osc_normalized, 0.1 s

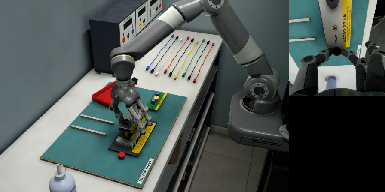R 580 186 153, 0 0 -100, -97 22 0, 22, tips 0 -24 176, 30 95 176, 0 21 178, -30 95 176. Base. Camera 207 1214 992, 23 -80 -55, -96 -27 -1

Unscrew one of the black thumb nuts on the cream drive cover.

[-0.001, 0.000, 0.003, 0.001, 0.001, -0.319, 0.67, 0.000, -0.010, 0.001, 0.000, 0.000, 0.000, 0.000, 0.009, 0.001, 0.000, 0.000, 0.000, 0.000, 0.000, 0.000]
